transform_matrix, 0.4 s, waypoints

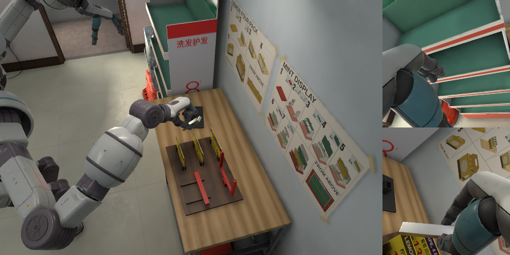R 676 -624 201, 40 -25 -88, 90 31 31, 5, tips 20 39 153, 25 73 155, 9 56 79. L 657 -31 319, 0 0 -100, -100 0 0, 119, tips 21 14 152, 30 -130 154, 6 -130 154. Base. Camera 201 -1204 1005, 42 52 -74, 77 -64 0
right matrix: -0.193 0.898 0.396 0.676 0.916 0.309 -0.255 -0.624 -0.351 0.313 -0.882 0.201; gripper: 0.005; thumb: 0.020 0.039 0.153; index: 0.025 0.073 0.155; middle: 0.009 0.056 0.079
left matrix: 0.001 -1.000 -0.002 0.657 -1.000 -0.001 0.000 -0.031 0.000 0.002 -1.000 0.319; gripper: 0.119; thumb: 0.021 0.014 0.152; index: 0.030 -0.130 0.154; middle: 0.006 -0.130 0.154
base: 0.000 0.000 0.000

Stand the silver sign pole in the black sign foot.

right matrix: -0.299 0.807 0.509 0.737 0.752 0.528 -0.394 -0.557 -0.587 0.265 -0.765 0.184; gripper: 0.000; thumb: 0.029 0.081 0.134; index: 0.032 0.033 0.134
left matrix: 0.001 -1.000 -0.002 0.658 -1.000 -0.001 -0.001 -0.031 0.001 0.002 -1.000 0.319
